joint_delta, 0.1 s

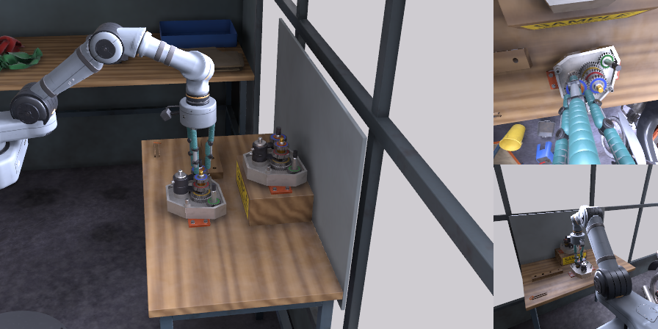R joints -13 23 43 70 -23 79 -69, 657 -51 118, 0 -1 -100, 58 -81 1, 34. Torso joints 760. Base. Camera 519 -1633 1020, 15 86 -49, 99 -16 2

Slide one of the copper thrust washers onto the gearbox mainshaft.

R503496494495496512496500
